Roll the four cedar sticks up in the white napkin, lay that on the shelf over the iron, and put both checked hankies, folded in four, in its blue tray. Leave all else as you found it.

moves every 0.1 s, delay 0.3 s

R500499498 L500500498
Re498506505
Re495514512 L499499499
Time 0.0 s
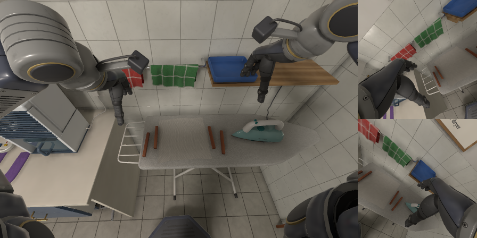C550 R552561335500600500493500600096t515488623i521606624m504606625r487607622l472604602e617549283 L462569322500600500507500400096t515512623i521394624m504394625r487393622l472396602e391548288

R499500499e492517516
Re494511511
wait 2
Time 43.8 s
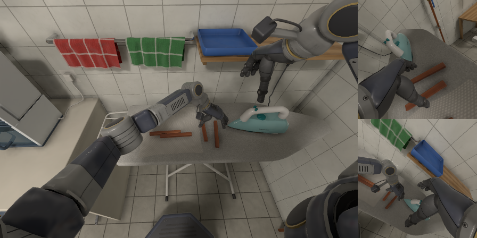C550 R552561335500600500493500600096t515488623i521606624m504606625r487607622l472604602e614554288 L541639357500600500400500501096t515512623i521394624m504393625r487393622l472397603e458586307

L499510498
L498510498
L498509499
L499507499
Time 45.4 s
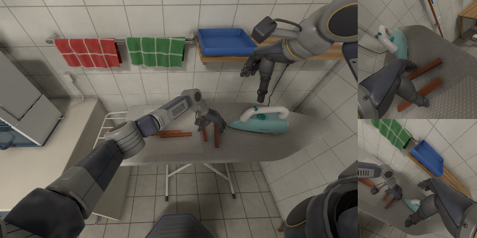C550 R552561335500600500493500600096t515488623i521606624m504606625r487607622l472604602e614554288 L540647357500600500400500501096t515508623i521398625m504395625r487395622l473399604e460589306

Lt500493500i500505500m500506500r500505500l500506502
Lt500493500i500505500m500505500r500505500l500506501
Lt500493500i500505500m500505500r500505500l499503500
Lt500494500i500505500m500505500r500505500l499500499
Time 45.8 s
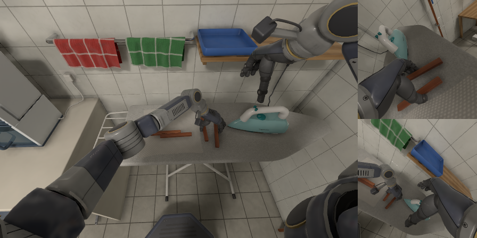C550 R552561335500600500493500600096t515488623i521606624m504606625r487607622l472604602e614554288 L540647357500600500400500501078t515497624i521406625m504403625r487402622l473410609e460589306

Lt500495500i500505500m500505500r500505500l499497498
Lt500495500i500505500m500505500r500505500l499497498
Li500505500m500505500r500505500l499497498
Lt500496500i500505500m500505500r500505500l499492498
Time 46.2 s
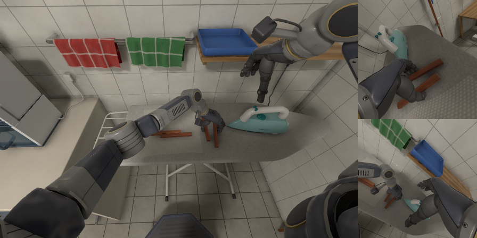C550 R552561335500600500493500600096t515488623i521606624m504606625r487607622l472604602e614554288 L540647357500600500400500501064t515490624i521412625m504409625r487408621l473418611e460589306

Lt500497500i500505500m500505500r500505500
Lt500497500i500505500m500505500r500505500
Lt500497500i500505500m500505500r500505500
Lt500497500i500505500m499505500r500505500
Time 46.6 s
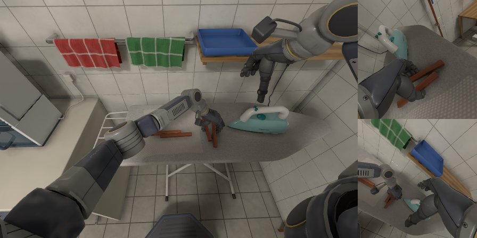C550 R552561335500600500493500600096t515488623i521606624m504606625r487607622l472604602e614554288 L540647357500600500400500501053t515485624i521418625m504415625r487414621l473414610e460589306

Lt500497500i500505500m499505500r500505500
Li500505500m500505500r500505500
Lt500497500i500505500m500505500r500505500
Li500505500m500505500r500505500
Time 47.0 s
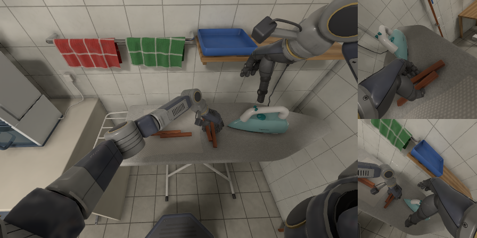C550 R552561335500600500493500600096t515488623i521606624m504606625r487607622l472604602e614554288 L540647357500600500400500501044t515482624i521424625m504422625r487421622l472410609e460589306

Lt500502500i500505500m500505500r500505500
Li500501500m500505500r500505500
Lm500505500r500505500
Lm500505500r500505500
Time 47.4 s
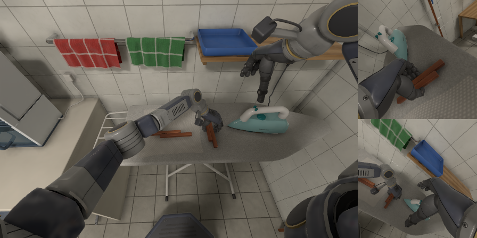C550 R552561335500600500493500600096t515488623i521606624m504606625r487607622l472604602e614554288 L540647357500600500400500501036t515480624i521430626m504428625r487427622l472410609e460589306

Lm500505500r500505500
Lt500499500i500502500m501500500r500505500
Lt501493499i500504499m500500499
Lt501488499i500506499m500501499
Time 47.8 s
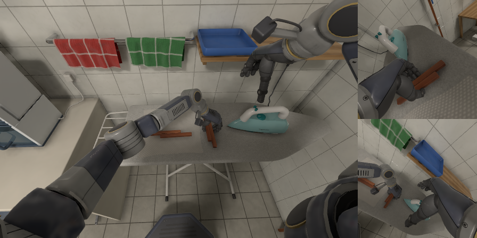C550 R552561335500600500493500600096t515488623i521606624m504606625r487607622l472604602e614554288 L540647357500600500400500501036t515483624i521430626m504434625r487433622l472410609e460589306

Lt501485498i500507498m500503499r500502499
Lt500487498r500503499
Lt500486498i500509498m500505499
Li500508498
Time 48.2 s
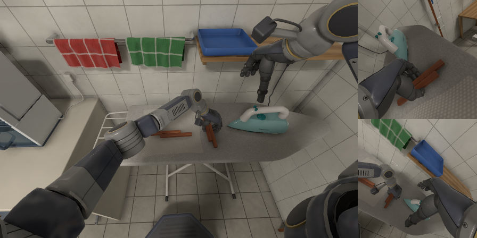C550 R552561335500600500493500600096t515488623i521606624m504606625r487607622l472604602e614554288 L540647357500600500400500501032t515480624i521432625m504434625r487436622l472410609e460589306

Lt500486497
Lt500486497
hold
hold
hold
hold
hold
Lt499486497
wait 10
Lt499486497
hold
hold
hold
L499500499
hold
hold
hold
L499501499
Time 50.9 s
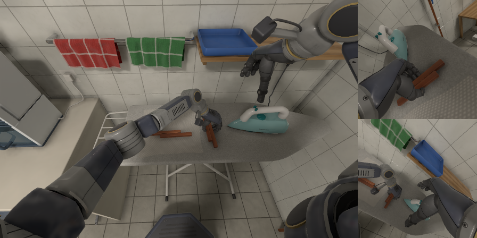C550 R552561335500600500493500600096t515488623i521606624m504606625r487607622l472604602e614554288 L540647357500600500400500501031t515480624i521433625m504435625r487436622l472410609e460589306

Lt498486497
hold
L499502499
hold
hold
Li500507499
hold
hold
hold
hold
hold
hold
hold
hold
hold
Lt498485497
hold
hold
hold
hold
hold
Lr501502500
hold
hold
hold
Lr500503499
hold
hold
Lr500502499
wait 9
Li499507498
hold
hold
hold
Lr500501500
hold
Lr500502500
hold
hold
Lr500503499
hold
hold
hold
hold
hold
hold
hold
hold
Lm501504498
hold
Lm501504499
hold
hold
hold
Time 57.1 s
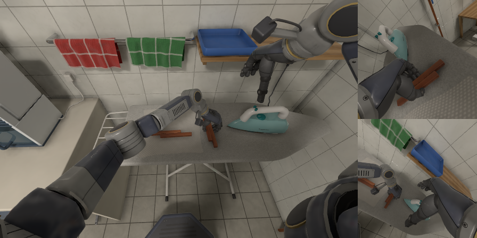C550 R552561335500600500493500600096t515488623i521606624m504606625r487607622l472604602e614554288 L540647357500600500400500501031t515481624i520434625m505435625r487437622l472410609e461589306

L498495499
L498488499
L499483498500500499500
L499483498
L498485498
L498487498500499500500
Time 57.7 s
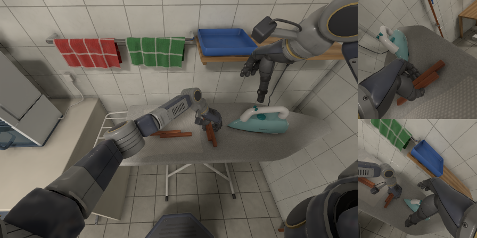C550 R552561335500600500493500600096t515488623i521606624m504606625r487607622l472604602e614554288 L540645357499600500400499501031t514480624i520434625m505435625r487436622l472410609e460588306

L497490499500494500500
L495491499500488500500e484500502
L492491498500486500500t500485497
L489491497500486500500
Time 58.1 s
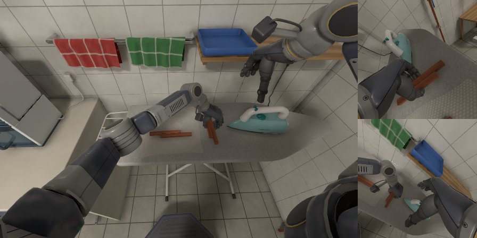C550 R552561335500600500493500600096t515488623i521606624m504606625r487607622l472604602e614554288 L540639357500600500400500500031t514480624i520434625m505435625r487436622l472410609e457587307

L486492497500485500500
L483492497500485500500
L482492497500486500500
L481493497500486500500
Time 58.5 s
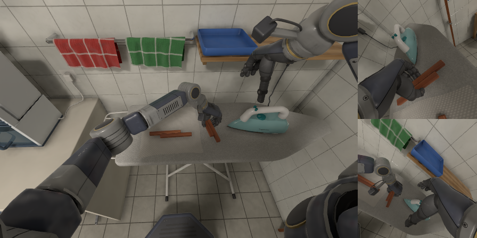C550 R552561335500600500493500600096t515488623i521606624m504606625r487607622l472604602e614554288 L537635356500600500402500481031t514480624i520434625m505435625r487436622l472410609e449588307

L480494497500486500500e479501497
L479494497500485500500e480501497
L479495497500485500500e482502496
L479496497499486500500
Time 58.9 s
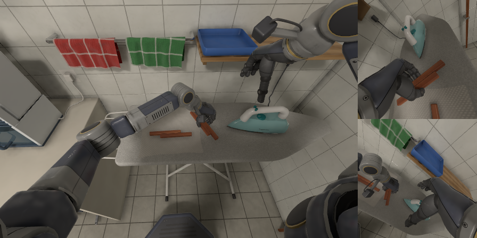C550 R552561335500600500493500600096t515488623i521606624m504606625r487607622l472604602e614554288 L529632355500600500409500459031t514480624i520434625m505435625r487436622l472410609e439590306

L480497497499486500500
L481498497500486500500t500485497
L482499498500486500500
L483500498500486500500
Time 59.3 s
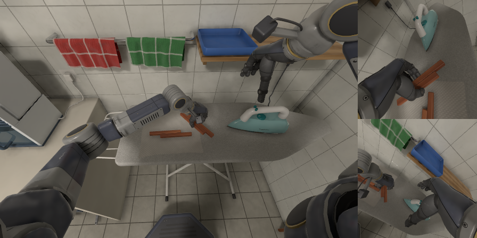C550 R552560335500600500493500600096t515488623i521606624m504606625r487607622l472604602e614554288 L520630355500600500420500440031t514480624i520434625m505435625r487436622l472410609e430591304

L483502497500486500500
L483502498500486500500m500504498
L483503498500486501500t501485497e494503496
L483504498500485501500e494503496
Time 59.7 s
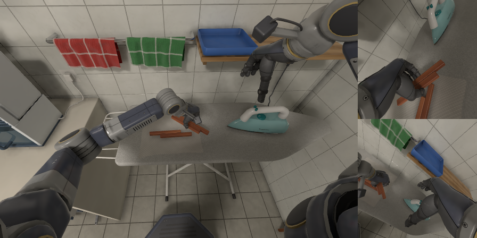C550 R552561335500600500493500600096t515488623i521606624m504606625r487607622l472604602e615554288 L513630354500600500435500424031t514480624i520434625m505435625r487436622l472410609e425594301

L483504498500486500500i501506499
L483505498500486500500t500485497
L483507498500486500500
L483507498500486500500i500507498
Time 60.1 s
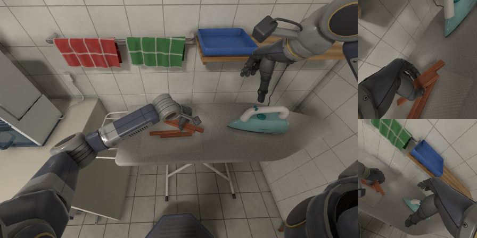C550 R552560335500600500493500600096t515488623i521606624m504606625r487607622l472604602e615554288 L505631354500600500454500411031t515480624i520434625m505435625r487437622l472410609e422596298

L482508498500486500500
L482509498500486501500
L483510498500486501500m500504499
L484509498500487500500e498505494
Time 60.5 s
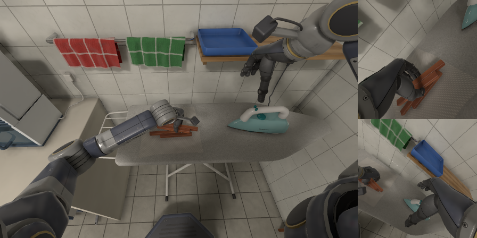C550 R552560335500600500493500600096t515488623i521606624m504606625r487607622l472604602e615554288 L498634353501600500475500403032t515480624i521433626m505435625r487437622l472410609e420600295

L490506498500492500500e498501497
hold
L499500499
L499499499500500500500
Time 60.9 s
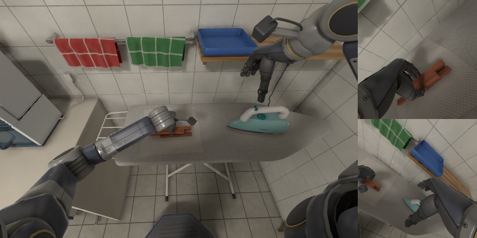C550 R552561335500600500493500600096t515488623i521606624m504606625r487607622l472604602e615554288 L491639353500600500496500400032t515480624i521433625m505435625r487437622l472410609e420604291

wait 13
Li499507498
hold
hold
hold
hold
hold
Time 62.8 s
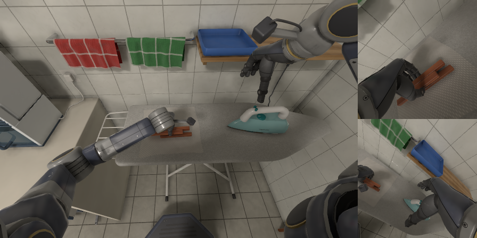C550 R552561335500600500493500600096t515488623i521606624m504606625r487607622l472604602e615555288 L490640353500600500498500400031t515480624i520433625m505435625r487437622l472410609e419604291

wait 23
Li500506499
hold
hold
Li500507498
hold
hold
hold
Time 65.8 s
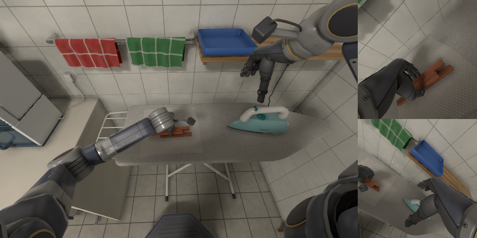C550 R552561335500600500493500600096t515488623i521606624m504606625r487607622l472604602e615555288 L490640353500600500498500400032t515480624i520433626m505434625r487437622l472410609e419604291

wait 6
L500501499
L500503500
L499504500
L499505499
